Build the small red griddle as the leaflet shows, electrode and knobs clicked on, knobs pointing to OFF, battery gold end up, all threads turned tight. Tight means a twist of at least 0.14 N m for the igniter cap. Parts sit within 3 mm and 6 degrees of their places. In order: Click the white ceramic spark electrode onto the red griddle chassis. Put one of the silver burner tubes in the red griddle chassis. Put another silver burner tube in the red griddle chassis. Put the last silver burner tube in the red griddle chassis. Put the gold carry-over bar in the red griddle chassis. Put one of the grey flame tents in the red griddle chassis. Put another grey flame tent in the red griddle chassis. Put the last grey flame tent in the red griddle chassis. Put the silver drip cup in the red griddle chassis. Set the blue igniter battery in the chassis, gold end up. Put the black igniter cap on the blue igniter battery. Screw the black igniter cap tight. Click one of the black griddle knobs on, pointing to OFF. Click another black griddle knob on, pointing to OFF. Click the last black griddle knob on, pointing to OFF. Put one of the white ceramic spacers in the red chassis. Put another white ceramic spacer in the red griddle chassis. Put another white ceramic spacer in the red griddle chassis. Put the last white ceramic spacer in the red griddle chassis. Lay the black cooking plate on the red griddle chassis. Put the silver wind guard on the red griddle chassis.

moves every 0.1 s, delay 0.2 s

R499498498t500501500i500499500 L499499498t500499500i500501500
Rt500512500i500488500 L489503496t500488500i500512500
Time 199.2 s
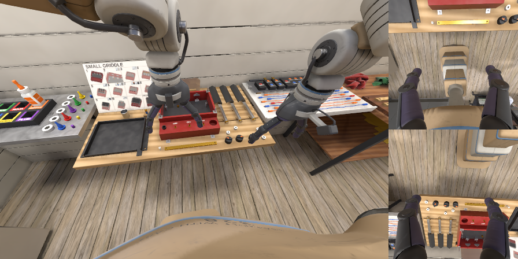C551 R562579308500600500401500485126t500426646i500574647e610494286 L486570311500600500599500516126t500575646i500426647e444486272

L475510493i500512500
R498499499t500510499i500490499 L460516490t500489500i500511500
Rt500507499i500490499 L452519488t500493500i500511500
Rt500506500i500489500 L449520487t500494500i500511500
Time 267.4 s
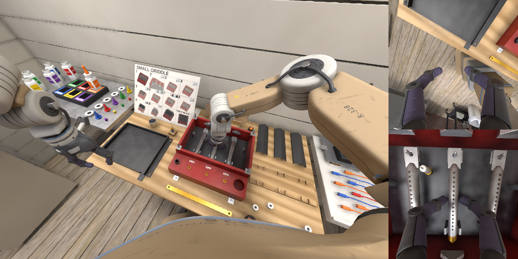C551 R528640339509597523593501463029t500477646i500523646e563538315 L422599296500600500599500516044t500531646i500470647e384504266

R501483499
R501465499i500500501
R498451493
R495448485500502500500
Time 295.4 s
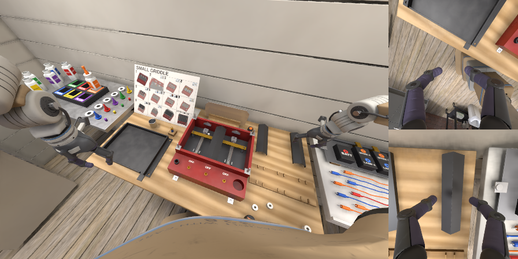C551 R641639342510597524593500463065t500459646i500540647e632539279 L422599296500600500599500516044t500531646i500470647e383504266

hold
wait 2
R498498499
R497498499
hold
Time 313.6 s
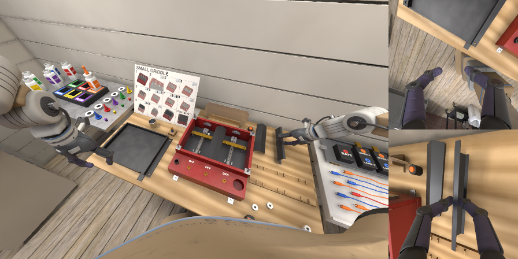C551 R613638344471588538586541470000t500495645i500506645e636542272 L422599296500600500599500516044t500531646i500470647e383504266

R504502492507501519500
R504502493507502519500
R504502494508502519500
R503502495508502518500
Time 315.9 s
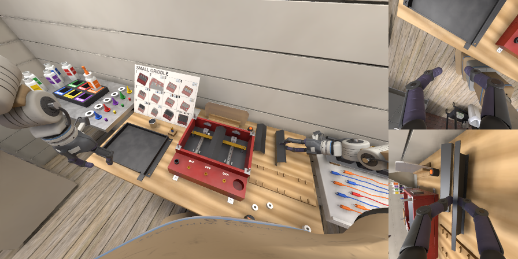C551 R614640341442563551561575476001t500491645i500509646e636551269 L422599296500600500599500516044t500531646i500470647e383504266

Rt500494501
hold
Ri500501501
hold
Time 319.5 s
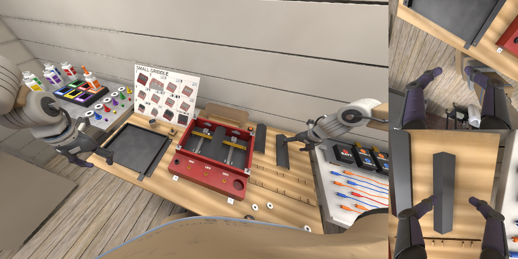C551 R625638337509597524593500464065t500459646i500541647e634539277 L422599296500600500599500516044t500531646i500470647e383504266

R496498500
R492498502
R489498503
R489498503
R490497502
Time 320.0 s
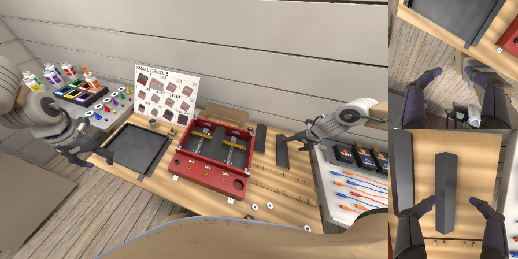C551 R622638338509597524593501464065t500459646i500541647e633540278 L422599296500600500599500516044t500531646i500470647e384504266

R492497501
R495498500
hold
R499498499
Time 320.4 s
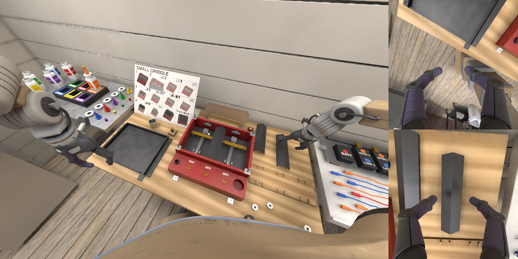C551 R620638339509597524593500464065t500459646i500541647e632540280 L422599296500600500599500516044t500531646i500470647e384504266

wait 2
R499505499
R498512499
R498516498500500499500
R498516498
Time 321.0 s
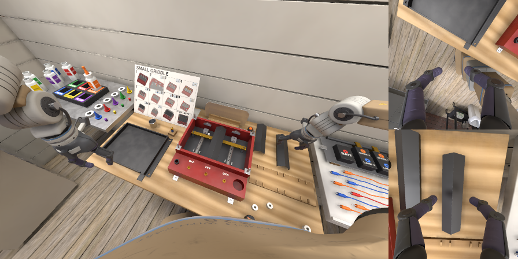C551 R620641339509597524593500464065t500459646i500541647e631541281 L422599296500600500599500516044t500531646i500470647e384504266

R498516498
R498514499501500500500
R499508499
hold
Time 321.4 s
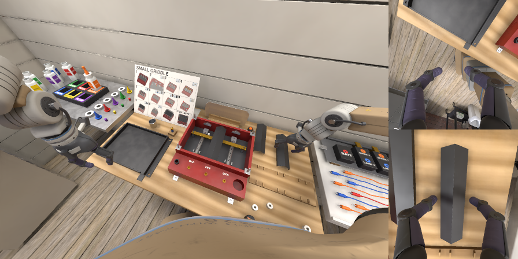C551 R619647339509597524593500464065t500459646i500541647e629544283 L422599296500600500599500516044t500531646i500470647e384504266

hold
Rt500505500i500495500
hold
Rt500505500
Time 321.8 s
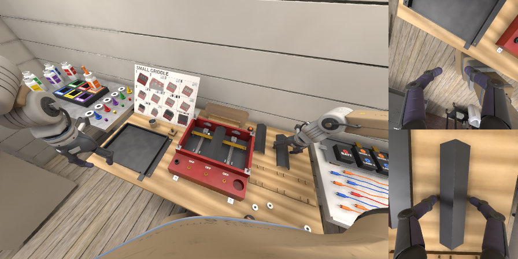C551 R619649339510597524593500464065t500460646i500541647e629544284 L422599296500600500599500516044t500531646i500470647e384504266

Rt500505500i500495500
Rt500505500i500495500
Rt500501500i500495500
Ri500499500
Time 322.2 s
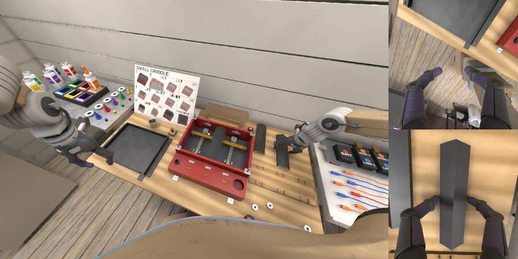C551 R619649339510597524593500464054t500466647i500537647e629544284 L422599296500600500599500516044t500531646i500470647e384504266

Rt500515496i500479495
Rt500531490i500459485
Rt500540482i500446472
Rt500538483
Rt500534484i500451475
R500502498t500532485i500451474
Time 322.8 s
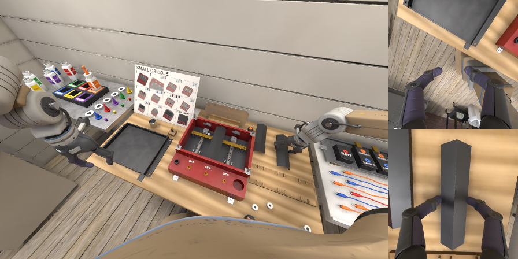C551 R619648339509596525593500464038t500475644i500530645e629544284 L422599296500600500599500516044t500531646i500470647e384504266

hold
hold
R500484498
R500466498
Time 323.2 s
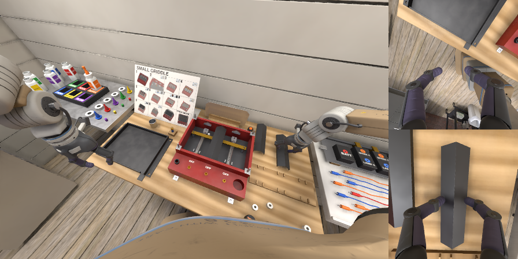C551 R619648339509596525593500464038t500476644i500530645e629544284 L422599296500600500599500516044t500531646i500470647e384504266

R500449499
R499442498
R497440499e505480492 Le501501501
R494442499e502480495
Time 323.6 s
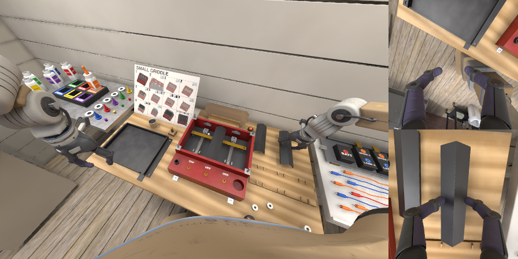C551 R619634338509596525593500464037t500476644i500530646e633538278 L422599296500600500599500516044t500531646i500470647e383504266

R482448498
R469457496
R454471496
R447486495e478480530
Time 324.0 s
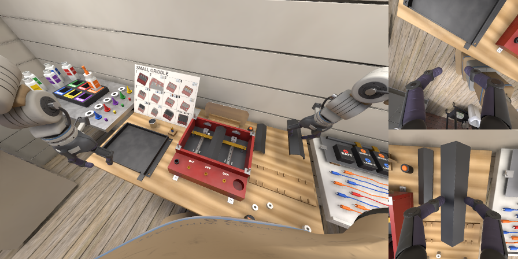C551 R614612338509596525593500464037t500476644i500530646e633531277 L422599296500600500599500516044t500531646i500470647e383504266

R442494494e472477534
R443496494e469480534
R442498493e463484536
R443499493e457482535
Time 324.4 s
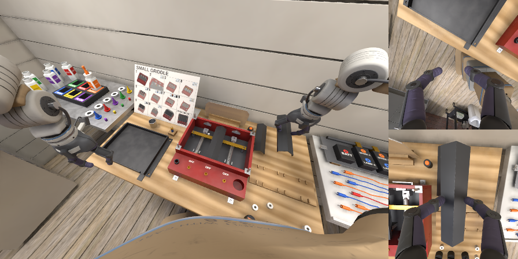C551 R590607336510596525593500464037t500476644i500530646e623523290 L422599296500600500599500516044t500531646i500470647e384504266

R442499493e453483533
R443498494e450489530
R442501494e446495528
R446506494500501500500e445493523
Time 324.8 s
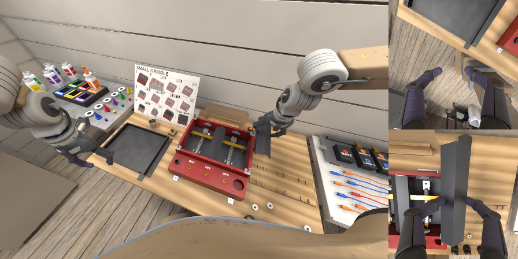C551 R570607334510596525593499464037t500476644i500530646e605516303 L422599296500600500599500516044t500531646i500470647e384504266

R456517495e451501518
R468528496e462515515
R483534497e480527512
R493531498e493527508
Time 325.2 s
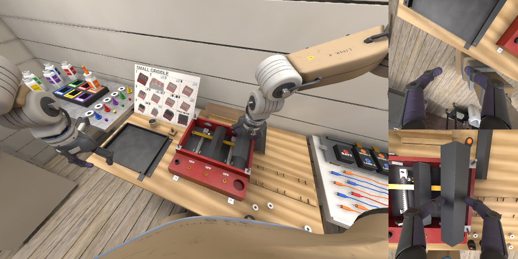C551 R549614333511596524593499463037t500476644i500530646e586517311 L422599296500600500599500516044t500531646i500470647e384504266

R500519499
R501506498
hold
hold
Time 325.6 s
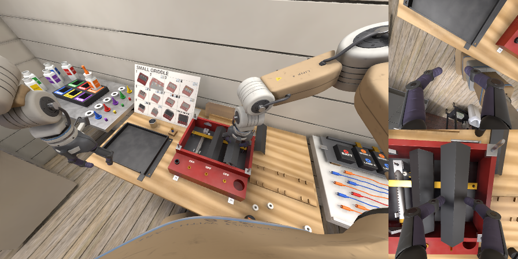C551 R547623332511596524593499463037t500476644i500530646e583525313 L422599296500600500599500516044t500531646i500470647e384504265

hold
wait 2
R500499499499500501500
R500499501497500501500
R500499501497500501500
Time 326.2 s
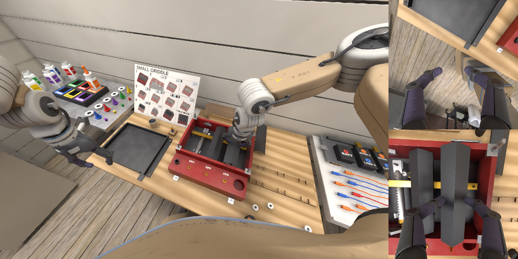C551 R547623332510597523593500463037t500476644i500530646e583525313 L422599296500600500599500516044t500531646i500470647e384504266

R500501500
R501503499
R501504499
R501504499
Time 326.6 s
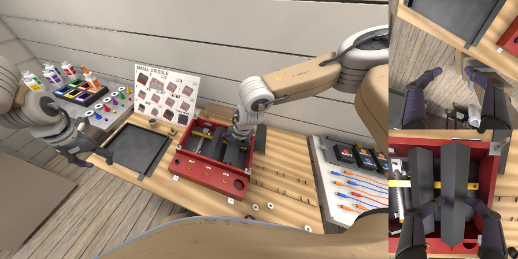C551 R547624333509597521593499463037t500476644i500530646e584526313 L422599296500600500599500516044t500531646i500470647e384504266

R500504499
R500504499
R500504499
R500504499
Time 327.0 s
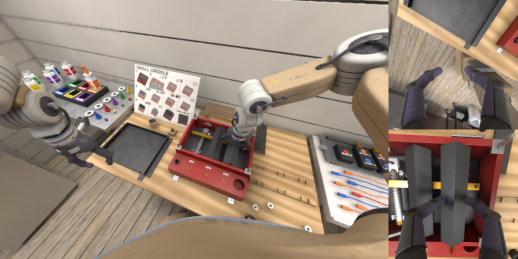C551 R547627333509597521593499463037t500476644i500530646e583527313 L422599296500600500599500516044t500531646i500470647e384504266

R501503499
R501504499
R501504498
R500504498
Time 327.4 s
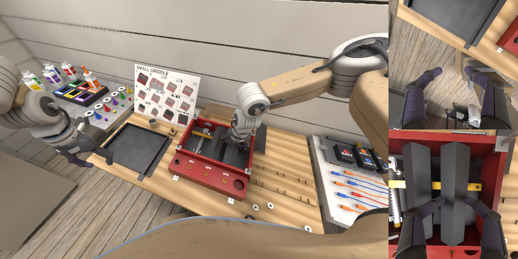C551 R547629333509597521593499463037t500476644i500530646e583529313 L422599296500600500599500516044t500531646i500470647e384504266

R500504499
hold
R501500499
R500498499
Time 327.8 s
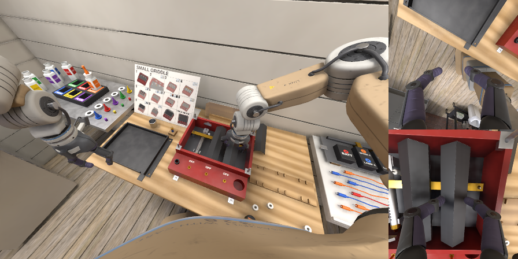C551 R547631333509597521593499463037t500476644i500530646e583530314 L422599296500600500599500516044t500531646i500470647e384504266

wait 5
R501499499t500530486i500452475
Rt500517494i500468488
Rt500497501i500494499
Rt500486502i500508501
Rt500484502i500510501
Rt500485502i500511501
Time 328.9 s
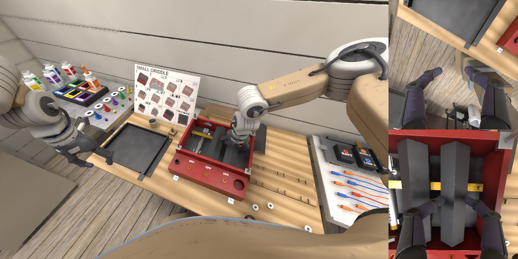C551 R547631333509597521593499463047t500468645i500532646e583530314 L422599296500600500599500516044t500531646i500470647e384504266

Rt500496500i500505500
Rt500501500i500501500
R501492498i500499500
R501474499
